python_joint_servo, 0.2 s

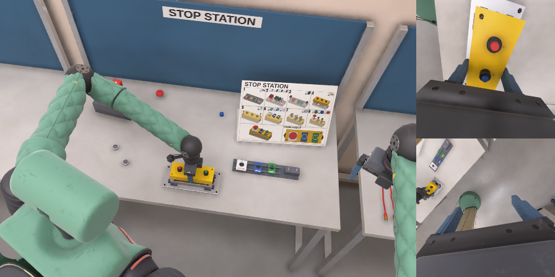R joints 129 75 -97 107 -71 116 -145, 605 -533 650, 0 0 -100, 0 -100 0, 110. L joints 76 38 -103 119 -111 76 23, 591 63 72, 0 0 -100, 88 47 0, 68. Torso joints 839. Base. Camera 1 -429 1525, 45 31 -84, 59 -80 2
right.servo_j([2.243, 1.312, -1.689, 1.859, -1.240, 2.022, -2.529])
right.gripper.move(0.110)
left.servo_j([1.330, 0.659, -1.806, 2.077, -1.940, 1.329, 0.402])
left.gripper.move(0.068)
torso.move(0.839)
base.move(0.000, 0.000, 0.000)

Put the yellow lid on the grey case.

left.servo_j([1.322, 0.659, -1.809, 2.070, -1.948, 1.325, 0.407])
left.gripper.move(0.057)
